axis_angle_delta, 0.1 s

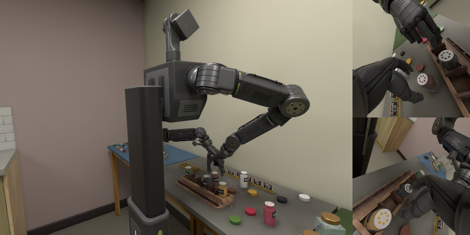R 250 -56 952, 1 1 -100, -20 98 1, 58, tips 13 4 105, 20 74 105, 5 74 106, -8 34 55, -17 33 50. L 333 38 940, 0 0 -100, -27 96 0, 58, tips 13 -4 104, 20 -75 105, 5 -75 105, -8 -34 55, -18 -32 50. Base. Camera -426 -726 1341, 55 83 -11, 83 -56 -3

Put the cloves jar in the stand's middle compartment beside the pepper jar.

right position: 0.5 -3.8 0.3; rotation: -0.08 0.05 1.00 7.5; gripper: 5.9; thumb: 0.0 0.0 0.0; index: 0.0 0.0 0.0; middle: 0.0 0.0 0.0; ring: 0.0 0.0 0.0; little: 0.0 0.0 0.0
left position: -0.8 -1.2 -0.9; rotation: -0.17 -0.03 -0.98 2.5; gripper: 5.9; thumb: 0.0 0.0 0.0; index: 0.0 0.0 0.0; middle: 0.0 -0.1 0.0; ring: 0.0 0.0 0.0; little: 0.0 0.0 0.0
base: 0.0 0.0 0.0
